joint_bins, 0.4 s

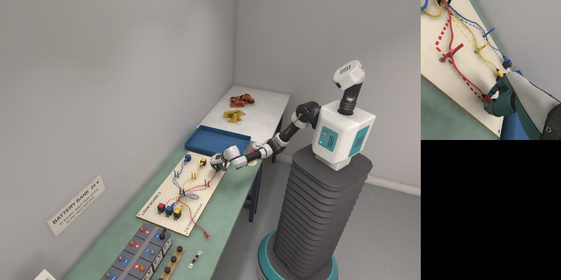R joints 2 26 96 -13 -87 48, 381 -485 48, -24 -18 -95, 61 -80 0, 2, tips 16 36 124, 16 59 125, 6 45 63, -10 43 56, -22 42 51. Torso joints 446. Base. Camera 1113 568 1200, -44 -68 -58, -84 55 -1

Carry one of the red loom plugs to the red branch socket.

134 126 122 124 121 136 0 128 128 128 128 128 128 128 128 128 128 128 128 128 128 128 128 128 128 128
